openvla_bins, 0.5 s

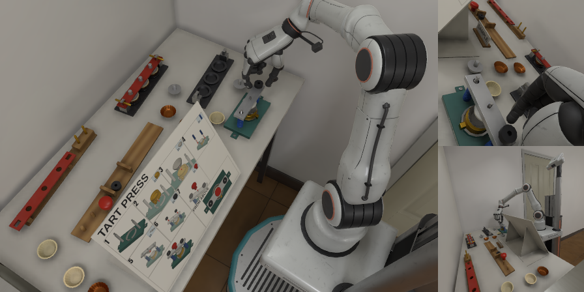R 134 -210 1152, -2 59 80, -99 10 -10, 24, tips 21 35 176, 22 99 178, 9 61 103, -14 57 93, -31 56 84. Base. Camera 973, 2 -53 -84

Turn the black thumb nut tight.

146 133 125 140 128 128 44 128 128 128 128 128 128 128 128 128 128 128 128 128 128 129 128 128 128
